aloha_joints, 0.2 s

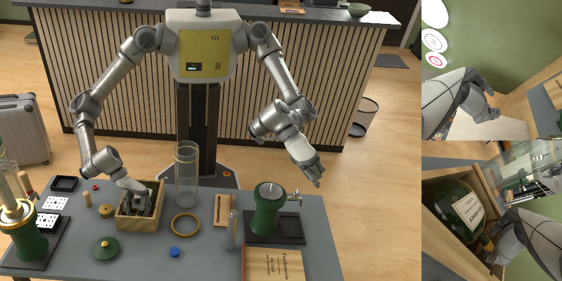R joints 17 48 -23 83 -98 46 92, 626 -299 57, 50 -8 -86, 20 98 2, 25, tips 14 22 134, 16 79 136, 7 47 80, -11 44 71. L joints 50 29 -37 93 -4 -97 36, 769 261 320, 18 51 -84, -96 -10 -27, 18, tips 15 -26 134, 17 -75 136, 7 -47 80, -11 -43 71. Torso joints 734. Base. Camera 1459 -176 1046, -78 13 -62, 13 99 4
[0.881, 0.501, -0.639, 1.619, -0.065, -1.693, 0.626, 0.18, 0.015, -0.026, 0.134, 0.017, -0.075, 0.136, 0.007, -0.047, 0.080, -0.011, -0.043, 0.071, 0.298, 0.833, -0.401, 1.455, -1.706, 0.798, 1.604, 0.24, 0.014, 0.022, 0.134, 0.016, 0.079, 0.136, 0.007, 0.047, 0.080, -0.011, 0.044, 0.071, 0.734, 0.000, 0.000, 0.000]

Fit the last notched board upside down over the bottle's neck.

[0.843, 0.543, -0.681, 1.730, -0.152, -1.630, 0.618, 0.18, 0.015, -0.026, 0.134, 0.017, -0.075, 0.136, 0.007, -0.047, 0.080, -0.011, -0.043, 0.072, 0.287, 0.862, -0.395, 1.513, -1.717, 0.806, 1.655, 0.24, 0.014, 0.022, 0.134, 0.016, 0.080, 0.135, 0.007, 0.047, 0.079, -0.011, 0.044, 0.071, 0.734, 0.000, 0.000, 0.000]
